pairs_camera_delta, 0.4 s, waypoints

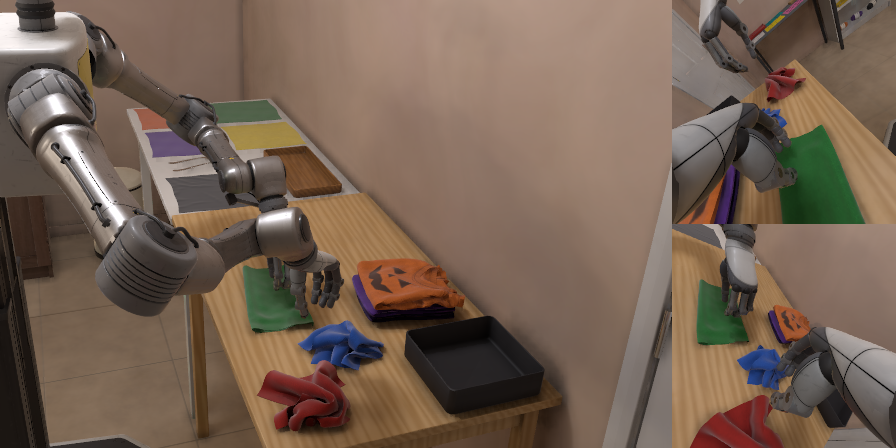R -47 153 1483, -3 90 44, 53 -36 77, 34, tips 14 25 134, 25 75 136, 6 76 135, -11 76 132. L -132 121 1728, -5 88 48, -42 -45 79, 33, tips 15 -26 134, 25 -75 135, 7 -75 135, -11 -76 131. Base. Camera 1747, 4 -90 -44

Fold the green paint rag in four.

R: position x=-1 y=+1 z=-4 rotation rx=+0.0 ry=-0.9 rz=-0.3 grip=-1 thumb thumb_x=+0 thumb_y=+0 thumb_z=+0 middle middle_x=+0 middle_y=+0 middle_z=+0 | L: position x=-4 y=+23 z=-27 rotation rx=+0.0 ry=+9.6 rz=+5.3 grip=+1 thumb thumb_x=+1 thumb_y=+0 thumb_z=+0 index index_x=+0 index_y=+0 index_z=+0 middle middle_x=+0 middle_y=+0 middle_z=+0 | base forward=+0 left=+0 turn_left=+0.0
